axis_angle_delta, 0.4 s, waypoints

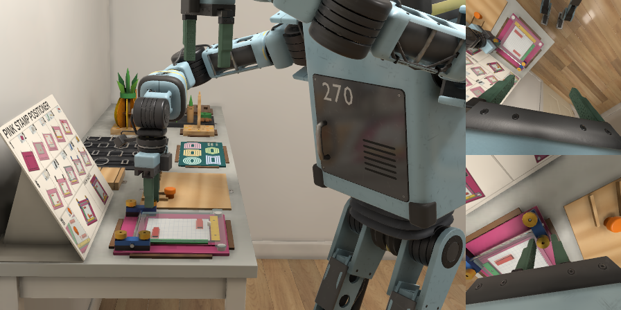R 400 -327 868, 0 0 -100, -69 -73 0, 30. L 430 -43 1228, 0 0 -100, 0 100 0, 110. Base. Camera 978 879 1325, -54 -81 -25, -84 55 4

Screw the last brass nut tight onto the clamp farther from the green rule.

right position: 0.0 0.0 0.0; rotation: 0.01 -0.02 1.00 16.9; gripper: 1.9
left position: 0.0 0.0 0.0
base: 0.0 0.0 0.0
